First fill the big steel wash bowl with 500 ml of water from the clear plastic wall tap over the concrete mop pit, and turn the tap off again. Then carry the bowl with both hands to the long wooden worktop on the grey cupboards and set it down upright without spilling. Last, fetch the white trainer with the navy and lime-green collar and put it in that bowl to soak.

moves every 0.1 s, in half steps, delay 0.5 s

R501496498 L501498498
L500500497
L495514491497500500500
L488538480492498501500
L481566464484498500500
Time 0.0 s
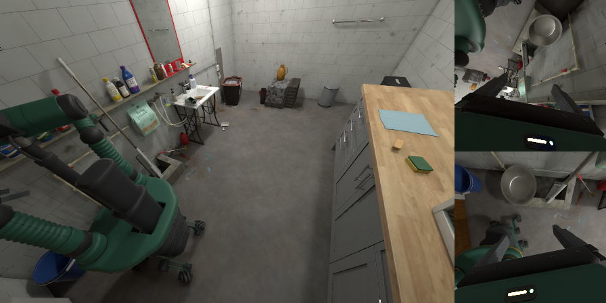C545 R265654456500600500516500599110e315611402 L219651349503566575401494510110e294611297

L476594447479498501500
R501498498 L476618431475500503500e472506487
L481636415470504502500e468508479
L492650398466508501500e465510474
L507658387465516502500e464512468
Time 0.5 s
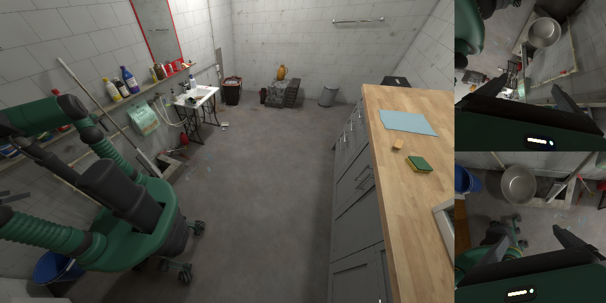C545 R265654456500600500516500599110e315611402 L217654347503568573401494510110e293611297

L523660380465524505500e466514460
L537656378467532506500e471516450
L546646380472538509500e474520437
L548636384483542512500e478524426
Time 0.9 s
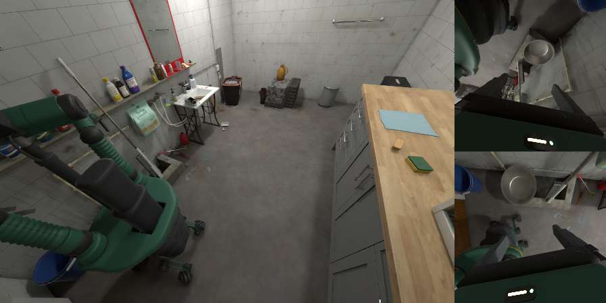C545 R265654456500600500516500599110e315611402 L212678334503579561401495511110e288613295

L548624393493542515500e487530415
L548612405501540521500e500534408
L549598424504540527500e516536405
L545584444506540531500e529538407
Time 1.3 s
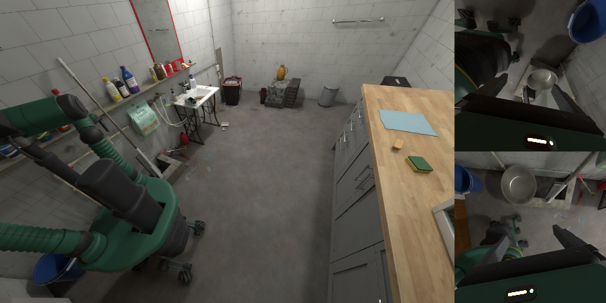C545 R265654456500600500516500599110e315611402 L216712310509591540404497528110e280616286

L539568465508538535500e541540412
L526550480508536538500e549540421
L518534491507532539500e555536432
L510522498504528539500e558534441
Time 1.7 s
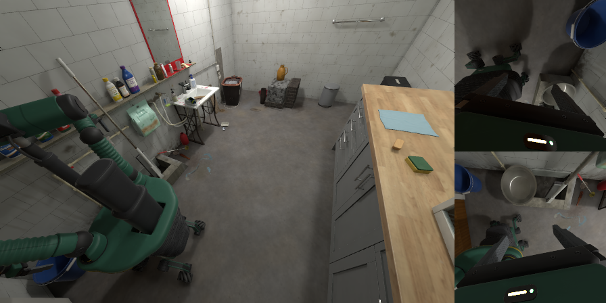C545 R265654456500600500516500599110e315611402 L225739288509594532417489555110e277622268

L502510501503522538500e557532451
L495500503501518534500e554528462
L495496503499514530500
L495494503500510523500
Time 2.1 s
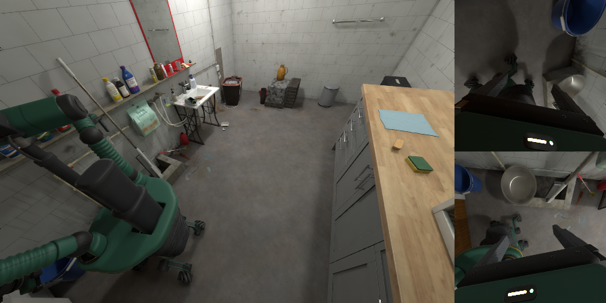C545 R265654456500600500516500599110e315611402 L233754279496593537441468574110e285630249

L496494502500506516500
L499494502
L499496502500500503500
hold
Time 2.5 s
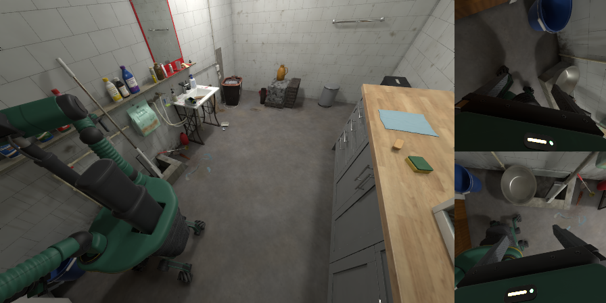C545 R265654456500600500516500599110e315611402 L233758279479588541466453581110e296637239

hold
hold
hold
L503496500
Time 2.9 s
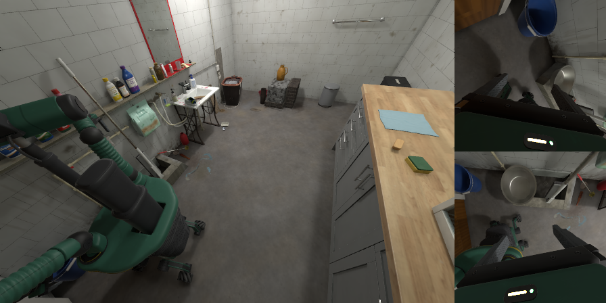C545 R265654456500600500516500599110e315611402 L232757279470585543476450583110e302640236

L503494500
hold
L502496501
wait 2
R503502500 L502502501
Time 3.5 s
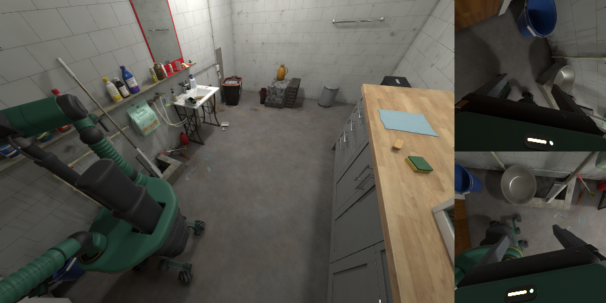C545 R265654456500600500516500599110e315611402 L232757280470585543476450583110e302640236

R503516500e501518498 L502514501e500518500
R502532501e500536500 L502530501e502534501
R502542501e500546500 L502542501e502544501
R502540501e500544500 L500540500e502542501
R502530501e500536500 L500530500e502534501
R502514501
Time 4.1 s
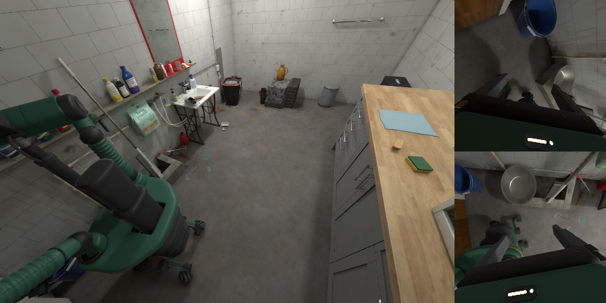C545 R265654456500600500516500599110e315611402 L232757280470585543476450583110e302640236

hold
L503498500
hold
R503498500
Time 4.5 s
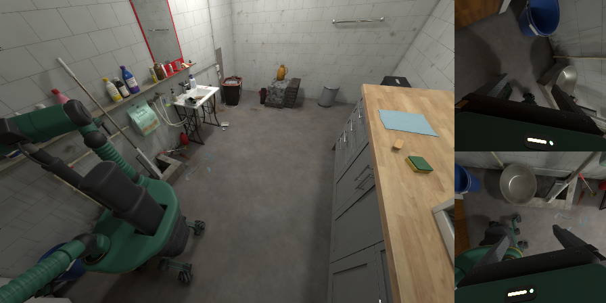C545 R265662456500600500516500599110e315619402 L232765280470585543476450583110e302648236

hold
B501500498
B503501491
B505502482
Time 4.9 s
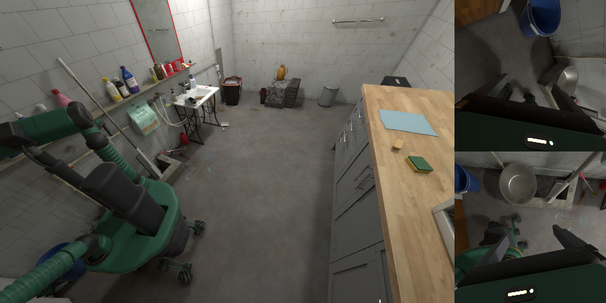C545 R265664456500600500516500599110e315621402 L232767280470585543476450583110e302650236

B508503472
B512503463
B514504454
B516504446
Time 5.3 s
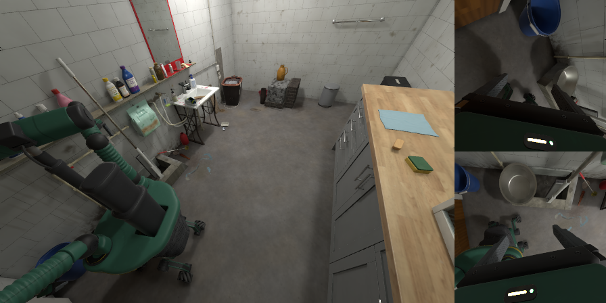C545 R266664456500600500516500599110e315621402 L232767280470585543476450583110e302650236

B519505439
B521505433
B522505428
B523505424
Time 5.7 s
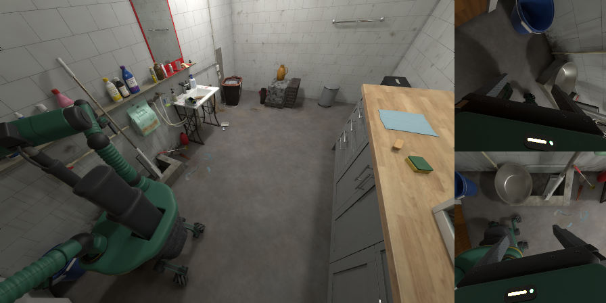C545 R272664461500600500526500597110e316621402 L222767289474585545484450585110e290650238

B524506421
B525506420
B525506420
B524506421
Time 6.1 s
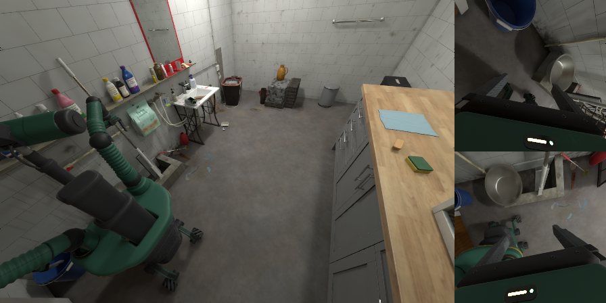C545 R287664469500600500544500590110e319621403 L205767310484585550501450587110e263650246

R504498501 B523506424
B523506427
B521505432
B519505438
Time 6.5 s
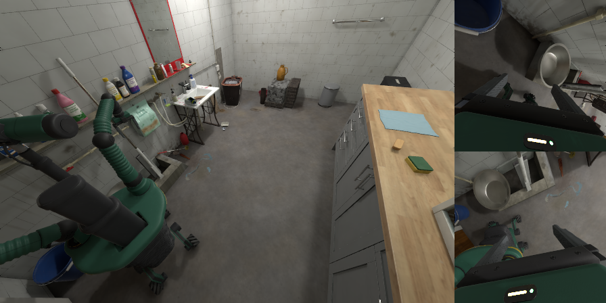C545 R307664475500600500564500577110e323621404 L190767341496585552521450584110e231650264

B517504444
B515504452
B512503461
B509503469
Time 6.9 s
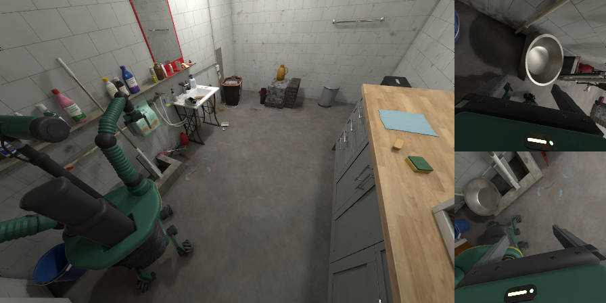C545 R328664477500600500580500560110e326621403 L182767372508585551540450577110e205650289

B506502479
B503501489
hold
hold
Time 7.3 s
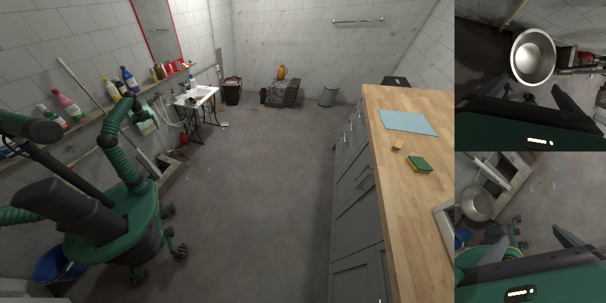C545 R342664475500600500588500547110e329621402 L181767395516585549552450570110e190650311

hold
hold
R491510498499500502460 L500502500500500500460
R476526498 L497508500
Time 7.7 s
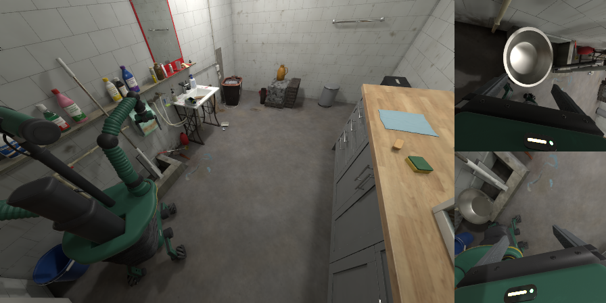C545 R347664473500600500591500542110e330621402 L182767403519585549555450567110e185650320

R454546499498500506500 L496518502
R437562498498500509500 L493526502
R428574496498500509500 L492532504
R423580497497500507500 L490534502
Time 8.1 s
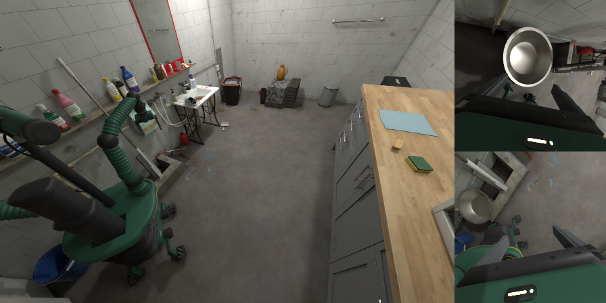C545 R347664473500600500591500542108e330621402 L182767403519585549555450567110e185650320

R422580498495500509500 L492534501
R422582498497500510500 L490532502
R423582497497500510500 L492532504
R423580497497500510500 L492532504
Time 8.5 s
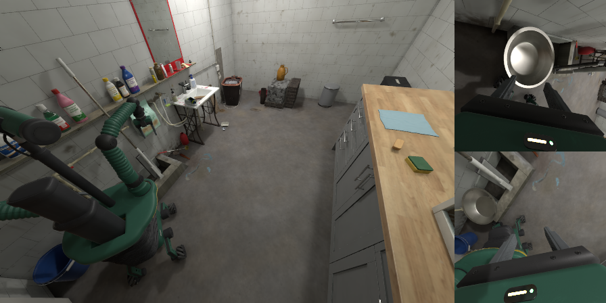C545 R336676473496600498591504542070e329621399 L181772403519585549555450566070e182653321

R420580497497500510500 L490532502
R422580498497500510500 L492534501
R423580497497500510500 L490532502
R423582497498500512500 L492532504
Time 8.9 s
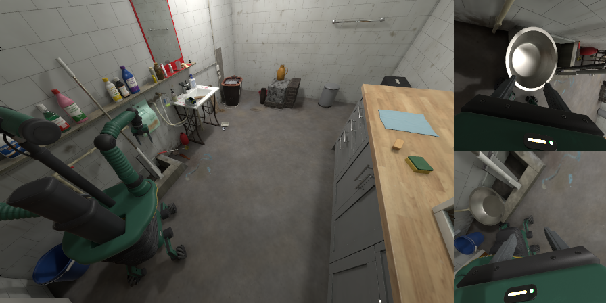C545 R319693473490599495590511542070e328621399 L179780404519585549555450566070e176659324

R423582497498500512500 L492532504
R426582499497500510500 L492532504
R433586500498500509500 L490532502
R440594501498502509500 L490534502
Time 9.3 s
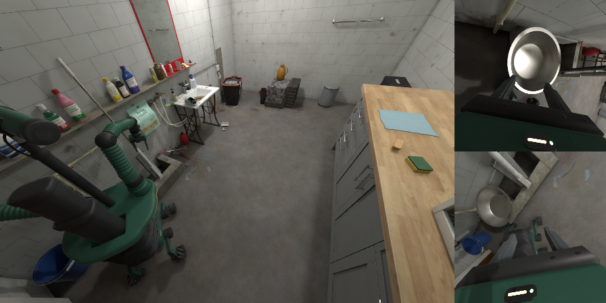C545 R303711473484598491589518541070e326621403 L177787404519585549555450566070e172665326

R449598500498502509500 L492534504
R454600499498500509500 L493532502
R457602499500500510500 L492532504
R458602502500500510500 L492532504
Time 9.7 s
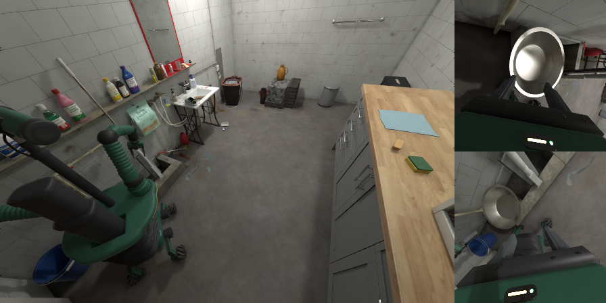C545 R285731472478597488588525541070e320625416 L174796406519585549555450566070e168673328

R458604502500500510500 L490532502
R458604502498500509500 L490532502
R456602500498502509500 L492532504
R456602500498502509500 L492532504
